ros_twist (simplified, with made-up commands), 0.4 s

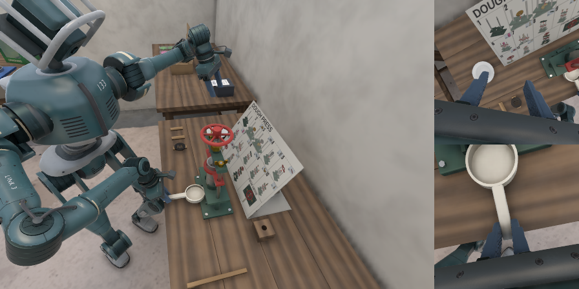R 353 38 36, 26 25 -93, 70 -71 0, 17. L 344 395 346, 29 17 -94, 10 -98 -14, 60. Base. Camera 727 -287 749, -35 66 -67, 86 51 5

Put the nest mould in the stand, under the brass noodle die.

right_twist: {linear: {x: 0.074, y: 0.075, z: -0.009}, angular: {x: 0.00, y: 0.00, z: 0.00}}
right_gripper: {position: 0.000}
left_twist: {linear: {x: 0.000, y: 0.000, z: 0.000}, angular: {x: 0.00, y: 0.00, z: 0.00}}
left_gripper: {position: 0.060}
cmd_vel: {linear: {x: 0.000, y: 0.000}, angular: {z: 0.000}}
